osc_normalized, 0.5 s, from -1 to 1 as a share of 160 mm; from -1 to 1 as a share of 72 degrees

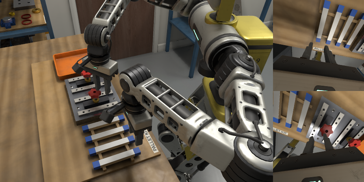R 439 91 967, 0 0 -100, 85 -52 0, 31. L 328 298 964, 0 0 -100, 34 -94 0, 38. Base. Camera 340 728 1520, -2 -75 -67, -100 3 0

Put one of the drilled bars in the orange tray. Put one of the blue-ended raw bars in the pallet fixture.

[-0.228, 0.036, -0.122, -0.001, 0.003, -0.488, 0.43, -0.023, 0.005, -0.174, 0.000, 0.000, 0.000, 0.31, 0.000, 0.000, 0.000]
